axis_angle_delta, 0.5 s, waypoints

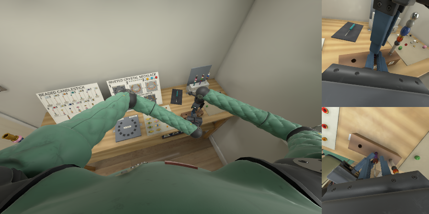R 597 -299 105, 0 1 -100, 79 -61 0, 26. L 589 -296 71, 92 -20 -33, -21 -98 0, 10. Base. Camera 134 -10 847, 56 -2 -83, -4 -100 0

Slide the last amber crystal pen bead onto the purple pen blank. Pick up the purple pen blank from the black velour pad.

right position: 0.3 -0.5 7.6; rotation: -0.65 0.06 -0.76 0.6; gripper: 2.9
left position: 0.0 0.0 -0.1; rotation: 0.25 0.97 -0.01 0.4; gripper: 0.1
base: 0.0 0.0 0.0
